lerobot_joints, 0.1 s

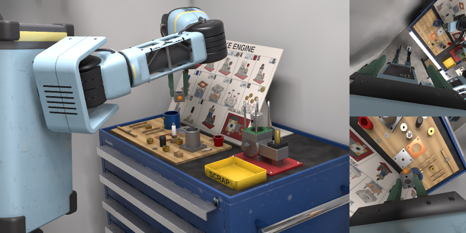R joints 110 40 -97 82 -82 90 14, 534 -257 133, 0 1 -100, -47 89 0, 31. L joints 162 -2 -117 58 -24 105 -127, 361 -10 478, 0 0 -100, 0 -100 0, 110. Torso joints 508. Base. Camera -997 -889 558, 88 37 -29, 37 -93 -6
{"right_j1.pos": 109.6, "right_j2.pos": 39.6, "right_j3.pos": -96.8, "right_j4.pos": 81.9, "right_j5.pos": -82.3, "right_j6.pos": 90.2, "right_j7.pos": 14.2, "right_grip.pos": 28, "left_j1.pos": 162.5, "left_j2.pos": -1.9, "left_j3.pos": -117.3, "left_j4.pos": 58.4, "left_j5.pos": -24.4, "left_j6.pos": 105.1, "left_j7.pos": -126.7, "left_grip.pos": 100, "t1.pos": 508.3, "forward.pos": 0.0, "left.pos": 0.0, "turn_left.pos": 0.0}

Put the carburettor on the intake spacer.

{"right_j1.pos": 112.5, "right_j2.pos": 47.8, "right_j3.pos": -98.1, "right_j4.pos": 88.7, "right_j5.pos": -81.3, "right_j6.pos": 91.4, "right_j7.pos": 20.7, "right_grip.pos": 17, "left_j1.pos": 162.2, "left_j2.pos": -2.0, "left_j3.pos": -117.4, "left_j4.pos": 58.5, "left_j5.pos": -24.4, "left_j6.pos": 105.0, "left_j7.pos": -126.8, "left_grip.pos": 100, "t1.pos": 509.2, "forward.pos": 0.1, "left.pos": 0.1, "turn_left.pos": 0.0}
